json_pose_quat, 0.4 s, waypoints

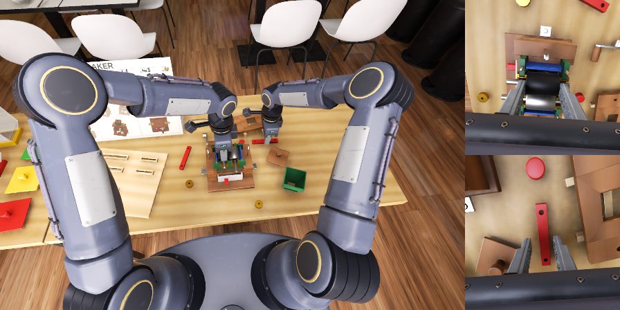R 550 -202 35, 0 0 -100, 100 -4 0, 32. L 442 -21 135, 0 0 -100, 100 1 0, 49. Base. Camera 43 -9 733, 53 -6 -84, -11 -99 0
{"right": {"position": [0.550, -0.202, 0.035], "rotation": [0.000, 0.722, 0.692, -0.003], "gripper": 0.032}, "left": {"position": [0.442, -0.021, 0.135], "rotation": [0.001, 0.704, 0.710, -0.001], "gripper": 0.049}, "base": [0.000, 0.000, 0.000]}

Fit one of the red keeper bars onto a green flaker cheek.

{"left": {"position": [0.442, -0.021, 0.125], "rotation": [0.001, 0.704, 0.710, 0.000], "gripper": 0.039}}
